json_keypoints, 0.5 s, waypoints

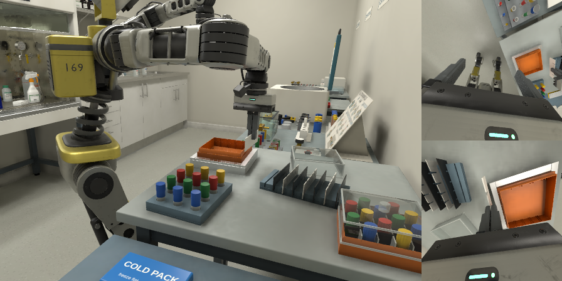R 363 -335 114, -2 -2 -100, -57 82 0, 1. L 402 27 326, 0 0 -100, 0 -100 0, 110. Base. Camera -175 -983 337, 50 82 -28, 86 -51 3
{"right": {"points": [365.0, -332.9, 233.6, 368.7, -343.3, 113.6, 356.9, -326.2, 113.6]}, "left": {"points": [402.3, 26.6, 445.6, 402.3, -38.3, 325.6, 402.3, 91.7, 325.6]}, "base": [0.0, 0.0, 0.000]}

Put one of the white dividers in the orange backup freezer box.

{"right": {"points": [365.0, -264.4, 230.0, 368.2, -275.0, 110.1, 355.8, -259.4, 110.1]}, "left": {"points": [402.1, 26.6, 445.9, 402.1, -38.4, 325.9, 402.2, 91.6, 325.8]}}
